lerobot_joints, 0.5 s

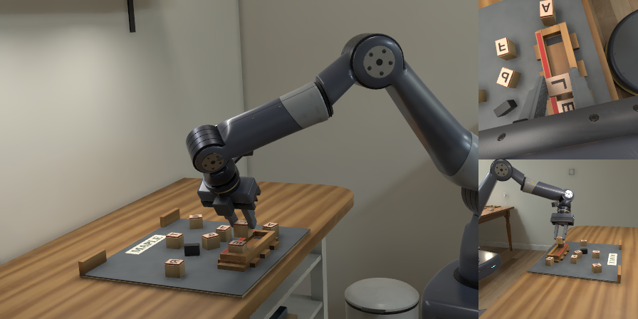R joints -40 47 62 -32 91 125, 512 221 89, 11 -60 -80, -98 -18 0, 31. Torso joints 385. Camera -229 1290 485, 56 -81 -20, -83 -56 -5
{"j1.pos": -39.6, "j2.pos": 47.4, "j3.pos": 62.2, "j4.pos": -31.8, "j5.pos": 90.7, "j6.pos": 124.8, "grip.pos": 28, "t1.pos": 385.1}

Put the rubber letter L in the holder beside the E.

{"j1.pos": -39.6, "j2.pos": 48.2, "j3.pos": 62.7, "j4.pos": -31.7, "j5.pos": 89.8, "j6.pos": 126.2, "grip.pos": 18, "t1.pos": 385.1}
